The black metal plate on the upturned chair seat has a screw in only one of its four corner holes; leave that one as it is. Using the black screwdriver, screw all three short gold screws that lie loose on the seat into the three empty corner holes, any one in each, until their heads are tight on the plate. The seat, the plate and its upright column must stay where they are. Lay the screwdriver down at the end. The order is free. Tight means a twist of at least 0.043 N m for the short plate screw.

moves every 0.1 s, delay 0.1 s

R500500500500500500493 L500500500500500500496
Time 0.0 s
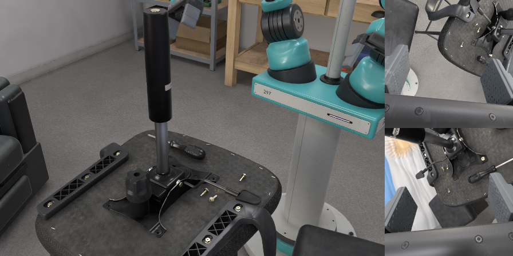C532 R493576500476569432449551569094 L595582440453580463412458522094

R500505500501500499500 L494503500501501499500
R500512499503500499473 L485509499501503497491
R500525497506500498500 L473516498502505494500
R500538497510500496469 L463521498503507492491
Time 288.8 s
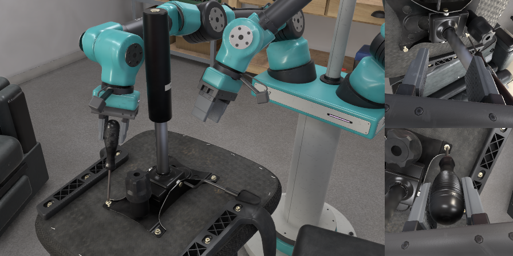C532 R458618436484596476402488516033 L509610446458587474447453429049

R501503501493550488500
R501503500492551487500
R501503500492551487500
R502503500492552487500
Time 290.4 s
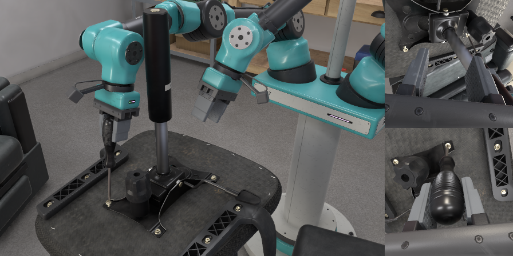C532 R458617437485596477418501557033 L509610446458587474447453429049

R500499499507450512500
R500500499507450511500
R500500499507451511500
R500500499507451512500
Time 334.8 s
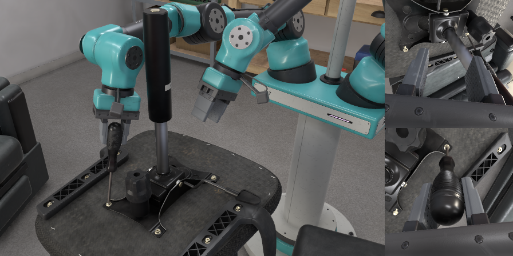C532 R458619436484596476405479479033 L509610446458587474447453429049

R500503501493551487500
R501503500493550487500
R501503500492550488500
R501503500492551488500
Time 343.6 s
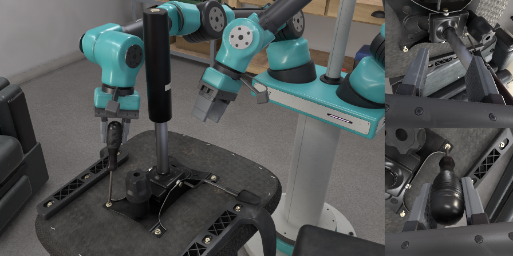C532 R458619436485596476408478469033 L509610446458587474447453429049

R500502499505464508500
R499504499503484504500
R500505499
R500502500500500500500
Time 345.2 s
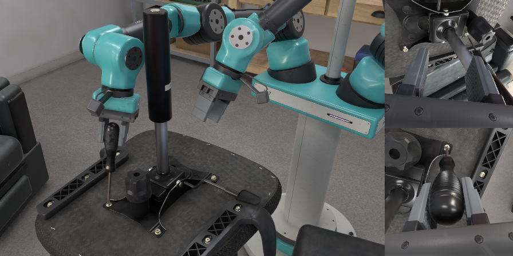C532 R458620436484596477402487514033 L509610446458587474447453429049

R501505500497517495500
R500505500498517495500
R501505500496526493500
R501505500494539490500
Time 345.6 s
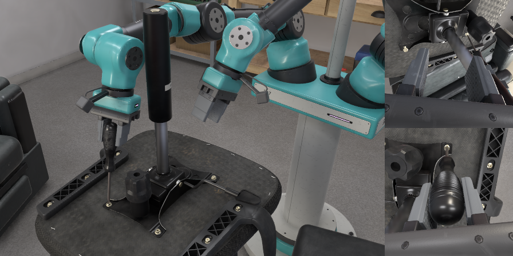C532 R457620436484596477408494538033 L509610446458587474447453429049

R501505500494543489500
R501505499495533491500
R501505499496522494500
R501504499497518495500
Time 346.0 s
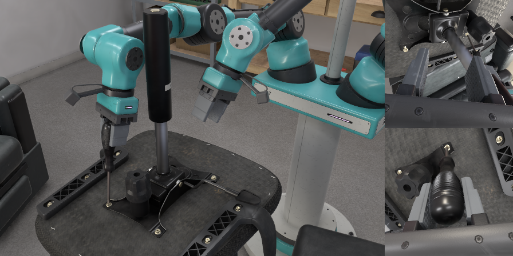C532 R458620437484596478440508579033 L509610446458587474447453429049

R501504499497518495500
R501504499497517495500
R501504499497517495500
R501504499495527493500
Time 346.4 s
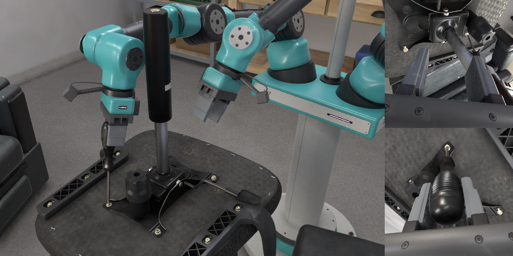C532 R458620437484596478463514592033 L509610446458587474447453429049

R501504499493541489500
R501504499493540489500
R501504499496523494500
hold
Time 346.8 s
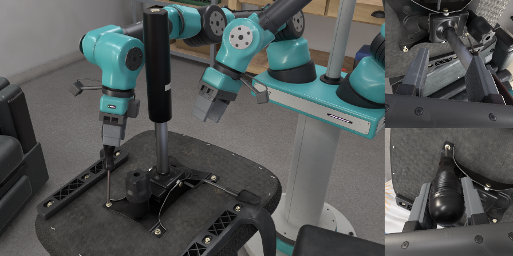C532 R458620437485597479512523597033 L509610446458587474447453429049

R500504498499501499500
hold
hold
R501500500
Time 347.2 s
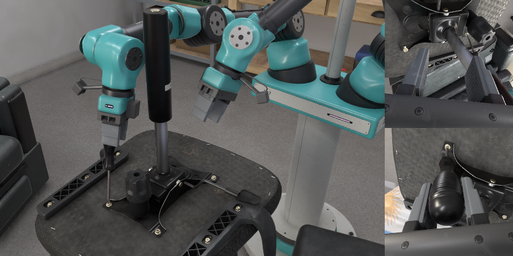C532 R458620437485597479518524596033 L509610446458587474447453429049

R502497501
R501496501
hold
R500499500
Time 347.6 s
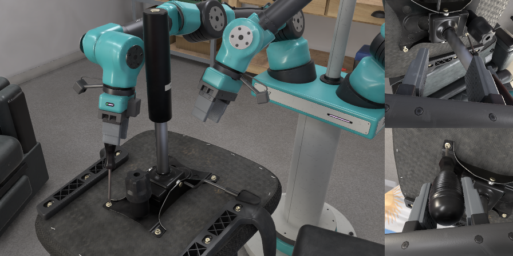C532 R459619437486596478518524595033 L509610446458587474447453429049

hold
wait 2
R499499500503479505500
R498499500506459510500
R499500500507450512500
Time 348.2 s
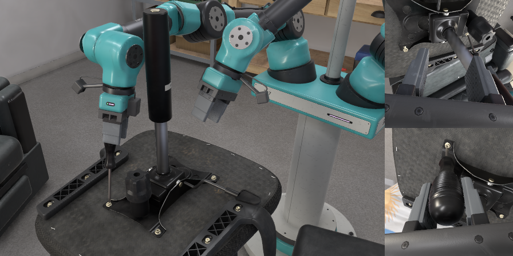C532 R458619437486596478506523597033 L509610446458587474447453429049

R499500500507450512500
R499499500508449512500
R499499499508450512500
R500500499507450512500
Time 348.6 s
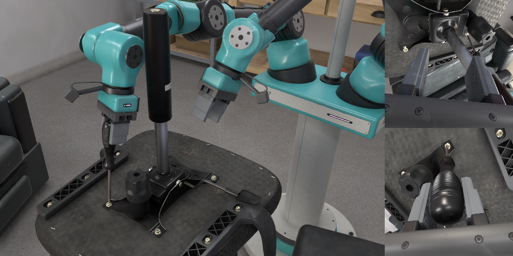C532 R458619437485596478435507575033 L509610446458587474447453429049

R500500499507450512500
R499499499507450512500
R500499499508450512500
R500499499507451511500
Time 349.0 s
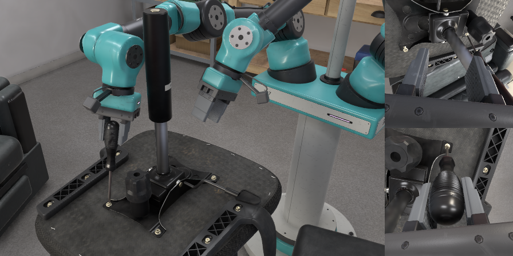C532 R458619437484596476401486510033 L509610446458587474447453429049

R501500499507450511500
R500500499507450512500
R501500499506458510500
R500504499504477505500
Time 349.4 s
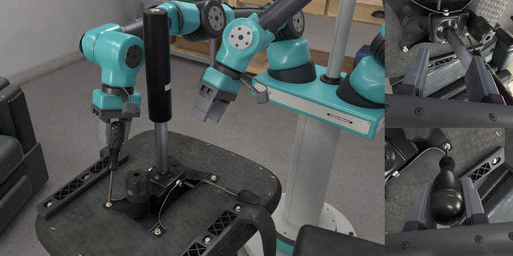C532 R458619436485596476424473440033 L509610446458587474447453429049

R499505499
R500504499
R500503500500500500500
hold
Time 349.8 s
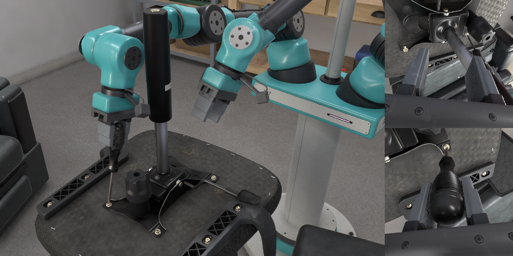C532 R458620436486596476439472425033 L509610446458587474447453429049

hold
R500503500497521495500
R499504500494542490500
R499504500493549488500
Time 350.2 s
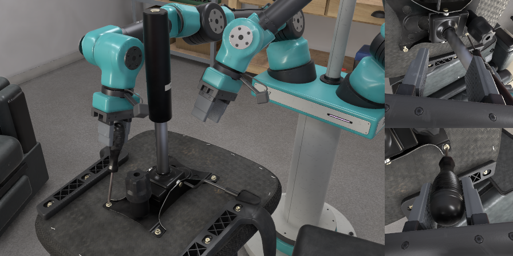C532 R458620436485596475430472434033 L509610446458587474447453429049

R499504500493550488500
R500504500494545489500
R500504500495532492500
R500504500497521495500
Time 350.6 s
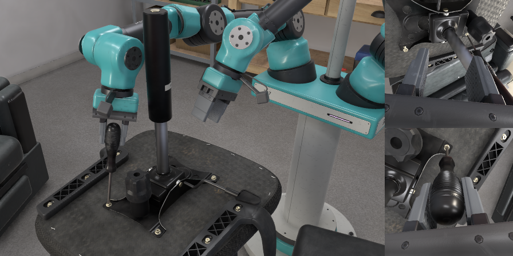C532 R457620436485596476401483497033 L509610446458587474447453429049

R500504500497518495500
R501504500497518495500
R501504500497517495500
R501504500498517496500
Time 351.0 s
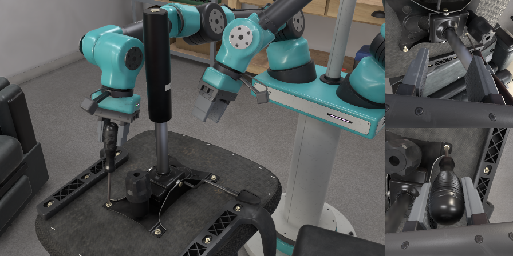C532 R457620436484596476404491526033 L509610446458587474447453429049

R500504500498518495500
R500504500497517495500
R501504500497517495500
R501504500498517495500
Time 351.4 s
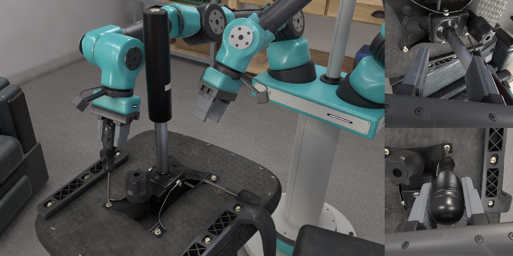C532 R457620436484596477413498549033 L509610446458587474447453429049

R501504500498518495500
R501504500497518495500
R501504500497518495500
R501504500496529492500
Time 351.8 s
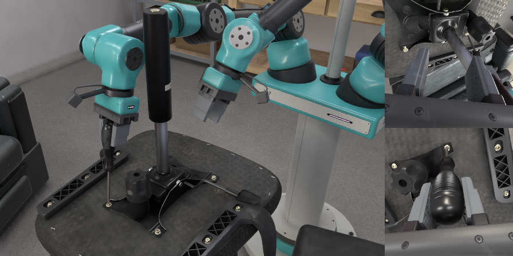C532 R457620437484596477428504569033 L509610446458587474447453429049

R501504500494543489500
R502504500492550487500
R502504499492553487500
R501504499493544489500
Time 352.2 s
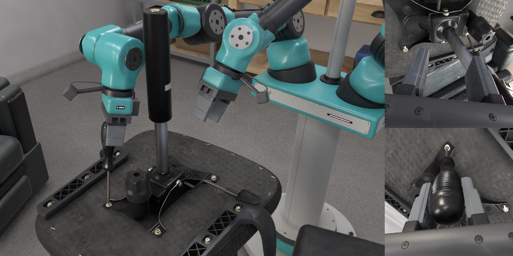C532 R458620437484596478477518596033 L509610446458587474447453429049

R501504499496522494500
hold
hold
hold
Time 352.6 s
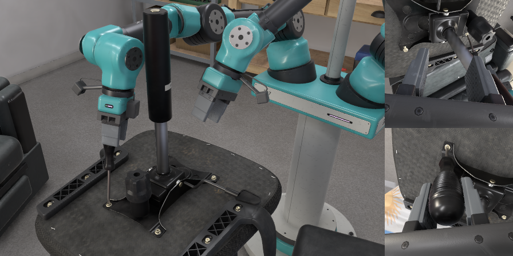C532 R458620437485597479517524596033 L509610446458587474447453429049

R501500500
R501496501500497500500
R501495501503480504500
R499498500506461509500
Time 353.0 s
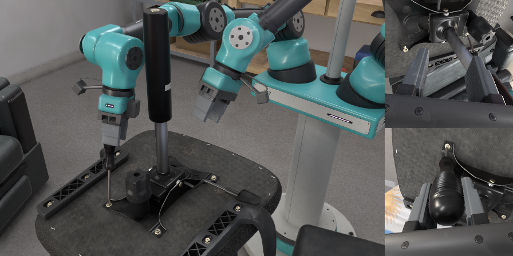C532 R458620437485596478516524596033 L509610446458587474447453429049

R499500500507451512500
R499500500507449512500
R499498499507449512500
R499499499507449512500
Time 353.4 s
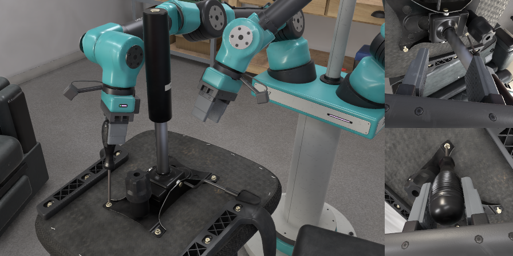C532 R458619437485596478451512586033 L509610446458587474447453429049

R499499499507450512500
R499499499507451512500
R500500499507451512500
R500499499507451512500
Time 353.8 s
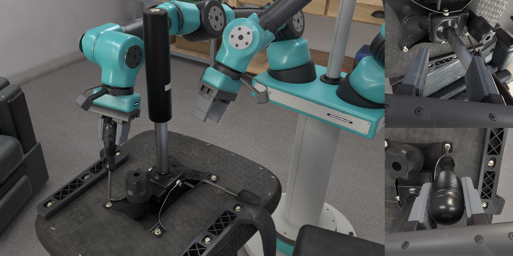C532 R458619437485596476405492529033 L509610446458587474447453429049

R500499499507451512500
R501500499508451512500
R501500499508450512500
R501501499506458509500
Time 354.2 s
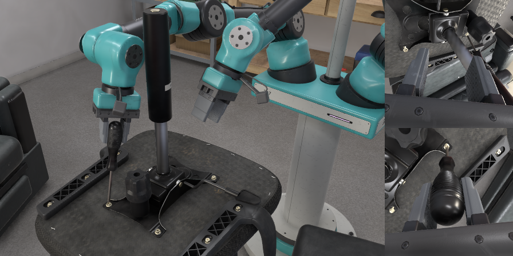C532 R458619436485596476414475456033 L509610446458587474447453429049

R500503499503477505500
R499505499501493501500
hold
R500502500
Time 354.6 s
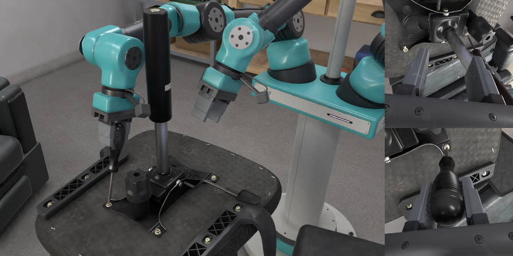C532 R458620436486596475440472426033 L509610446458587474447453429049

hold
hold
R499503500497521495500
R499504500494542490500
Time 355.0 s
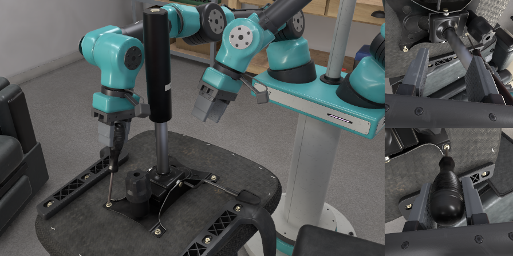C532 R458620436486596475437472428033 L509610446458587474447453429049

R499504500493550488500
R499504500493550488500
R500505500494545490500
R500505500495531493500
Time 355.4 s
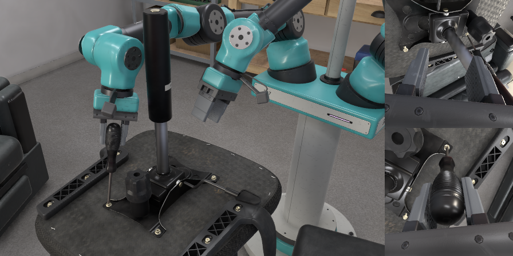C532 R457620436485596476402482490033 L509610446458587474447453429049

R500504500497521495500
R499504500497518495500
R500504500498518495500
R500504500497518495500
